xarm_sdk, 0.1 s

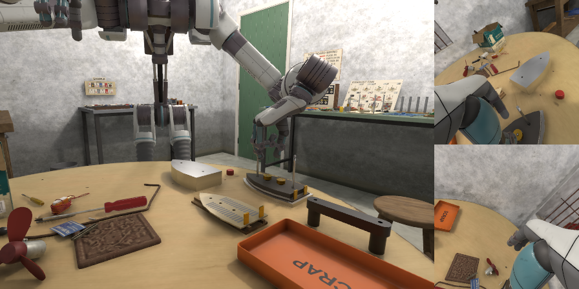R 613 -211 422, 0 0 -100, 100 0 0, 119, tips 21 -14 152, 30 130 154, 6 130 155. L 581 273 114, -10 2 -99, -5 100 3, 16, tips 21 -32 153, 23 -83 155, 9 -54 93. Base. Camera 1236 -54 291, -95 25 -21, 25 97 0
right.set_servo_cartesian([613.0, -211.4, 422.5, 180.0, 0.2, 90.0])
right.set_gripper_position(850)
right.move_thumb(21.3, -13.6, 151.9)
right.move_index(30.0, 129.6, 153.6)
right.move_middle(5.7, 130.3, 154.5)
left.set_servo_cartesian([580.8, 272.6, 113.9, 178.3, -5.8, -176.9])
left.set_gripper_position(117)
left.move_thumb(21.3, -32.1, 153.2)
left.move_index(23.0, -83.3, 154.6)
left.move_middle(8.6, -54.4, 92.9)
base.move(0.0, 0.0, 0.0)

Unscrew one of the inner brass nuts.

right.set_servo_cartesian([612.9, -211.7, 422.6, 180.0, 0.1, 90.0])
left.set_servo_cartesian([581.1, 270.9, 89.1, 178.1, -9.8, -191.8])
left.set_gripper_position(119)
left.move_thumb(21.4, -31.8, 153.2)
left.move_index(22.8, -83.6, 154.6)
left.move_middle(8.6, -54.3, 92.8)
